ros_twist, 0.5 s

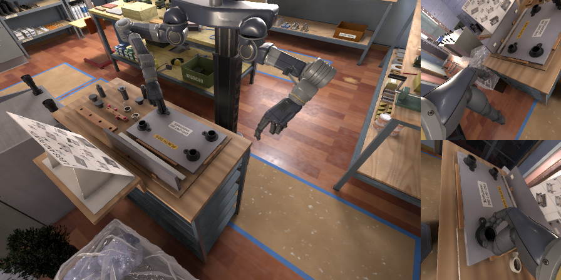R 386 -151 922, 0 0 -100, 70 71 0, 31, tips 14 23 124, 26 67 125, 7 70 125, -10 43 55, -22 42 51. L 449 440 1069, 0 0 -100, -79 62 0, 96, tips 15 12 123, 23 -106 124, 6 -106 125, -10 -40 66, -22 -39 60. Base. Camera 1001 509 1605, -57 -34 -75, -48 88 -4

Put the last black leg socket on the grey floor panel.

right_twist: {linear: {x: -0.001, y: -0.001, z: -0.025}, angular: {x: 0.00, y: 0.00, z: 0.00}}
right_gripper: {position: 0.016}
right_thumb: {thumb_x: 0.000, thumb_y: 0.000, thumb_z: 0.000}
right_index: {index_x: 0.001, index_y: 0.002, index_z: 0.001}
right_middle: {middle_x: 0.000, middle_y: 0.000, middle_z: 0.000}
right_ring: {ring_x: 0.000, ring_y: 0.000, ring_z: 0.000}
right_little: {little_x: 0.000, little_y: 0.000, little_z: 0.000}
left_twist: {linear: {x: 0.000, y: 0.000, z: 0.000}, angular: {x: 0.00, y: 0.00, z: 0.00}}
left_gripper: {position: 0.096}
left_thumb: {thumb_x: 0.000, thumb_y: 0.000, thumb_z: 0.000}
left_index: {index_x: 0.000, index_y: 0.000, index_z: 0.000}
left_middle: {middle_x: 0.000, middle_y: 0.000, middle_z: 0.000}
left_ring: {ring_x: 0.000, ring_y: 0.000, ring_z: 0.000}
left_little: {little_x: 0.000, little_y: 0.000, little_z: 0.000}
cmd_vel: {linear: {x: 0.000, y: 0.000}, angular: {z: 0.000}}
